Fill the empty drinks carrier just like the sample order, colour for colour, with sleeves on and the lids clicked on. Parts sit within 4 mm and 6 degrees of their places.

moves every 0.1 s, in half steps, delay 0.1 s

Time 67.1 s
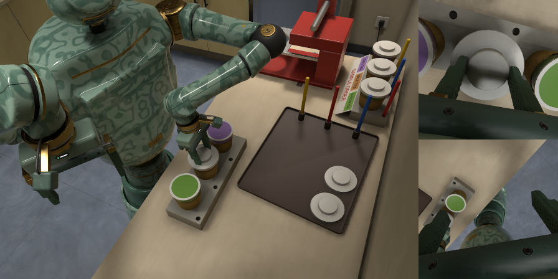C549 R431618325499600500410499457110e365588321 L474700401518598492457500410054e525629439

L499530502500500500504
hold
hold
hold
hold
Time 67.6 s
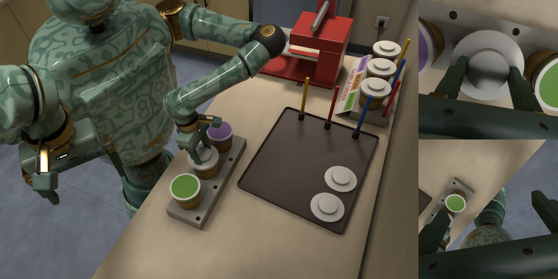C549 R431619325499600500410499457110e365588321 L474700401518598492457500410054e525629438

L500514500
L500498500
L500482500
L500470500
L498474501
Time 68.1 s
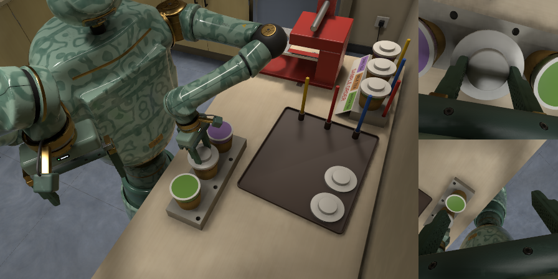C549 R432619325499600500410499457110e365588321 L475697400518598492457501410054e526627439

hold
L500494500
hold
hold
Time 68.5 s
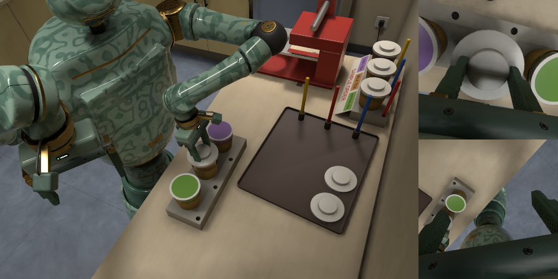C549 R432619325499600500410499457110e365588321 L474696401518598492457500410054e526626439

hold
L498510499
L498520499
L498516501
L499510502500500500514
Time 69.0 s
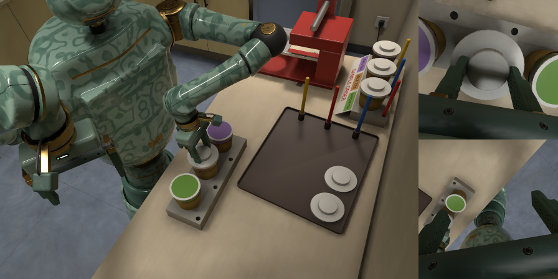C549 R432619325499600500410499457110e365588321 L474699400518598492457500409054e525628439

hold
hold
hold
L500496500
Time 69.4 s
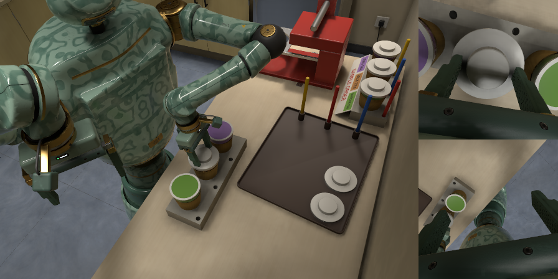C549 R432619325499600500410499457110e365588321 L474700400518598492457500410068e525629439

L502480501500502500500
L513468499
L547478496499504498500
L581496493499504498506
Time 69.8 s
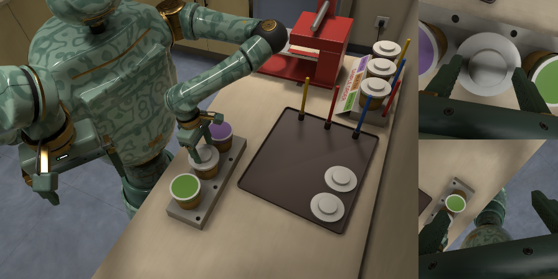C549 R431619325499600500410500457110e365588321 L477695400518598492456500410068e526626440

L600512492499504498500
L604522491499504498500
L604526491499506498500
L604526491499506496500
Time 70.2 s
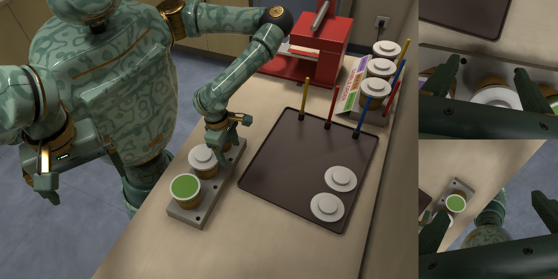C549 R432619325499600500410500457110e365588321 L501699398519598490453500412074e533625458

L606526491497504495500
L606528491497504497500
L606528489497504497500e506508533
L605526489497504495500
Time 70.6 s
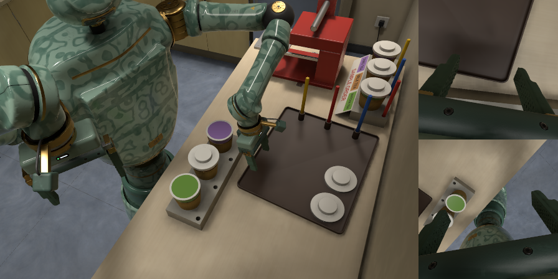C549 R432619325499600500410500457110e365588321 L521704397520597488450500413074e535627465

L605526489497504495500
L604526491499506498500
L605526489499506498500
L605526489497504495500
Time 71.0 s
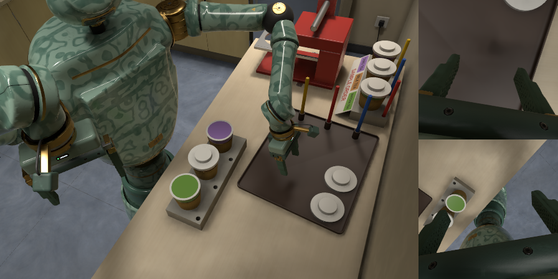C549 R432619325499600500410499457110e365588321 L547710394521597486446500416074e535631469

L603526488497504495500
L603526488497504495500
L601526488497504497500
L592524490499504498500
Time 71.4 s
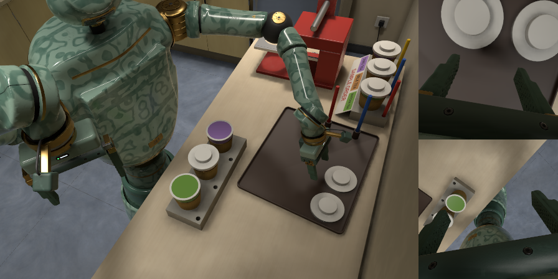C549 R432619325499600500410499457110e365588321 L569716393523596484444500417074e534637464

L572518493499504498500
L547512494
L522506494
L505500495499500498500
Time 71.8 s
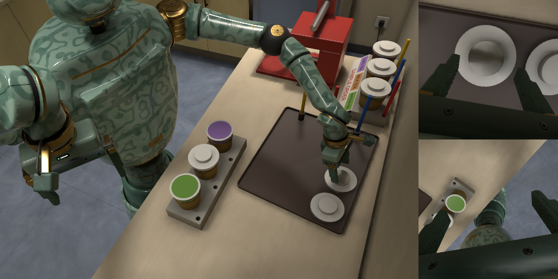C549 R432619325499600500410499457110e365588321 L581719392523596483442500418074e532642458

hold
hold
L504512501
L510524501
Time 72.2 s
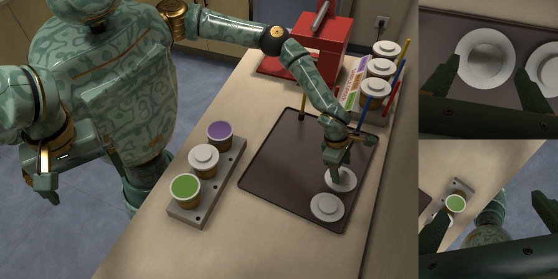C549 R432619325499600500410499457110e365588321 L581720391524595483442500418074e532642458

L506534500
L502534499
L500526500
L500514500
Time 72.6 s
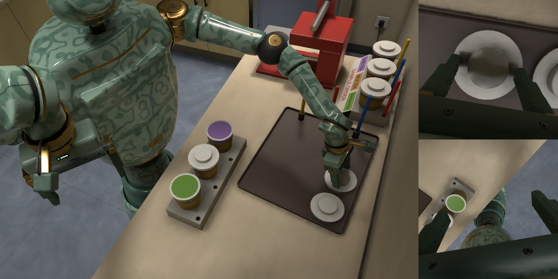C549 R432619325499600500410499457110e365588321 L583726391524596483442500418074e530647455

hold
hold
L498502499500500500476
hold
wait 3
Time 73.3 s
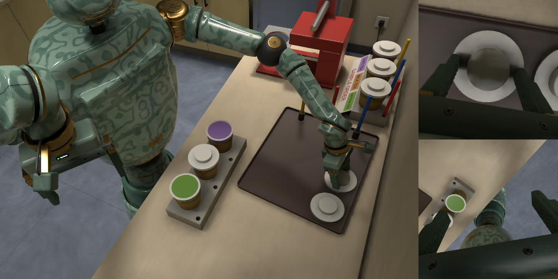C549 R432619325499600500410499457110e365588321 L583727391524595483442500418074e530647454

hold
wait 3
L499502502500500500495
hold
hold
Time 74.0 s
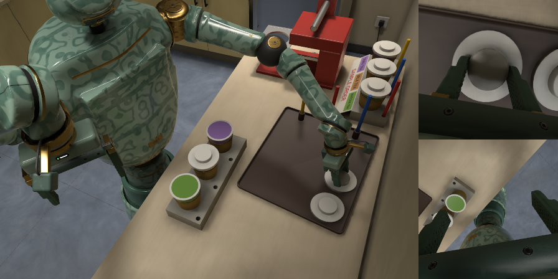C549 R432619325499600500410499457110e365588321 L582727391524595482442500418052e530647455

L499482502502502501507
L494462500502504501500
L470444496500510500509
L439436494500516500500
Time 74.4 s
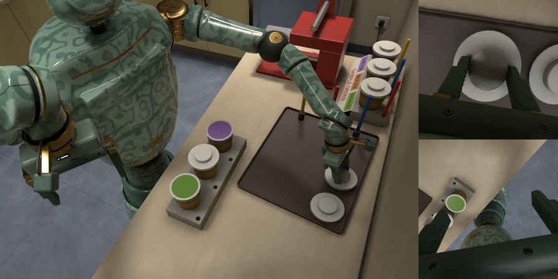C549 R432619325499600500410499457110e365588321 L581722391524596483440500420051e531645456

L413446493500518500500
L399462491499518502500
L393468490499518502500
L393468490501516502500
